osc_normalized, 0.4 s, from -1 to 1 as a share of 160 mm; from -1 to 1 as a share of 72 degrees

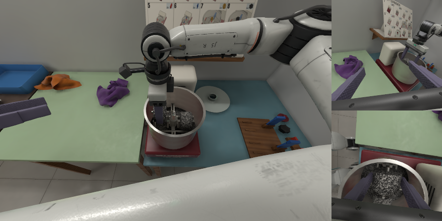R 406 -41 211, 0 0 -100, 98 -20 0, 79. L 389 276 345, 51 -79 -34, -66 -62 42, 128. Base. Camera 141 -13 594, 56 -11 -82, -19 -98 0

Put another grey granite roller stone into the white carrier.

[-0.001, -0.005, -0.039, 0.000, 0.000, 0.000, -0.08, 0.000, 0.000, 0.000, 0.000, 0.000, 0.000, -1.00, 0.000, 0.000, 0.000]
